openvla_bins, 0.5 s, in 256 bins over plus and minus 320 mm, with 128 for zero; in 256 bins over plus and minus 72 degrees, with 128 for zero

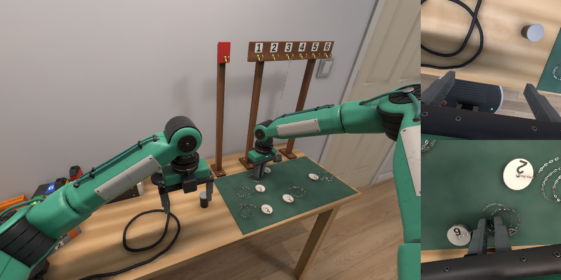R 209 146 778, 0 87 50, -89 23 -39, 12. L -61 171 500, 0 87 49, 94 -17 30, 110. Camera 527, 0 -87 -49

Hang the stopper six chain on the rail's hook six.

128 129 129 128 128 128 27 128 128 128 128 128 128 255
